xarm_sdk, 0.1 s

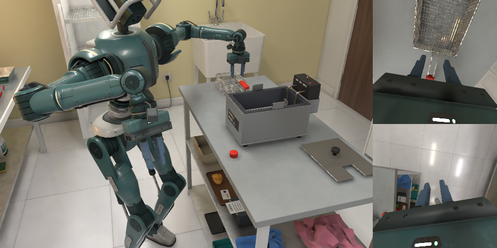R 491 -443 289, 29 -16 -94, -39 -92 4, 24. L 263 589 121, -1 0 -100, 71 71 0, 45. Base. Camera 920 -959 779, -47 73 -50, 85 52 -3
right.set_servo_cartesian([491.4, -442.7, 288.8, 177.8, -19.3, -22.1])
right.set_gripper_position(188)
left.set_servo_cartesian([263.5, 588.6, 121.2, -179.9, -0.4, 135.2])
left.set_gripper_position(346)
base.move(0.0, 0.0, 0.0)

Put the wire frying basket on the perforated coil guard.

right.set_servo_cartesian([491.4, -442.6, 288.9, 177.8, -19.3, -22.1])
left.set_servo_cartesian([263.4, 588.6, 99.4, -180.0, -0.3, 135.2])
base.move(-0.1, 0.1, 0.0)
